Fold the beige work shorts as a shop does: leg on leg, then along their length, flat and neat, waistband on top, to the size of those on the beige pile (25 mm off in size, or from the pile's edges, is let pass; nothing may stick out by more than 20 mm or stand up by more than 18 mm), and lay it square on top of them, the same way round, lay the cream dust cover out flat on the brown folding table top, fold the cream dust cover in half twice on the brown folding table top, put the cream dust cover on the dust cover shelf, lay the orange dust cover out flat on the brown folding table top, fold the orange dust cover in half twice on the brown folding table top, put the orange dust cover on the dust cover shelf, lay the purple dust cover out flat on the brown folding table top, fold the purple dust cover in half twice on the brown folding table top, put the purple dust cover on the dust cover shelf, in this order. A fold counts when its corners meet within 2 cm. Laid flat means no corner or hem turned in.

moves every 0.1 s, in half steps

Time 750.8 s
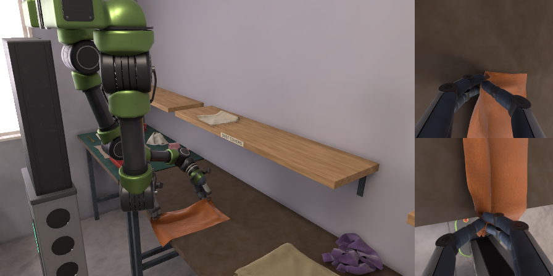C520 R441703555535592485552467421000t500493643i512506646m488509645e444626466 L498702592540591489552467421000t500505643i512492646m488487646e404623562

R486522518 L486522518496500501500
R488520514499500498500 L486520515
R490514510 L491514509498500501500
hold
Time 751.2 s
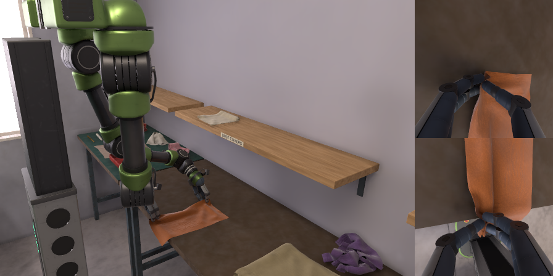C520 R439706558536592484551466421000t500493643i512506646m488509645e443625471 L496706595540591487552466421000t500505643i512492646m488487646e406623565

hold
hold
L499498498
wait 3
R500500497
R502502496
hold
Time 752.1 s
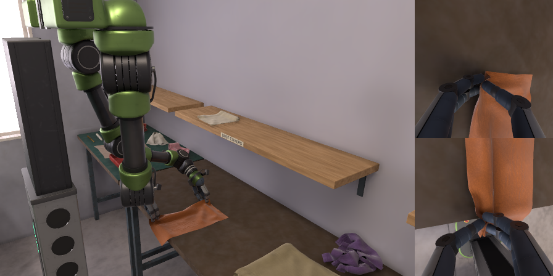C520 R439706558536592484551466421000t500493643i512506646m488509645e443625471 L496706595540591487552466422000t500505643i512492646m488487646e406622566

R500500497
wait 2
R497498500501500502500 L497498500
R497496502t500498500i500501500m500502500 L497496502t500502501i500500499m500499500
R497496502504500502500t500490502i500510501m500508501 L495496504t500511502i500492500m500494501
